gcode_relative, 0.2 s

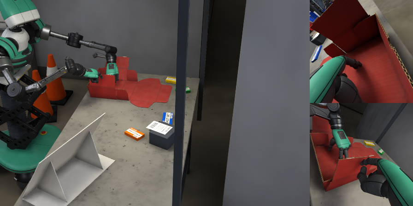R 622 -188 912, 1 25 -97, 74 65 17, 0, tips 32 78 95, 32 112 120, 5 40 64, -10 38 59, -22 38 54. L 661 23 795, 2 -3 -100, -26 96 -3, 96, tips 15 13 122, 23 -104 125, 6 -107 125, -10 -40 66, -21 -39 60. Base. Camera 1364 -2209 2071, -16 84 -52, 98 18 0

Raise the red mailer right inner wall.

T1 G91 G1 X0.0 Y27.4 Z-1.9
T1 M100 (index) -2.3 -0.5 0.9
T2 G91 G1 X0.0 Y0.0 Z0.0 A0.0 B0.0 C0.0 S88.0
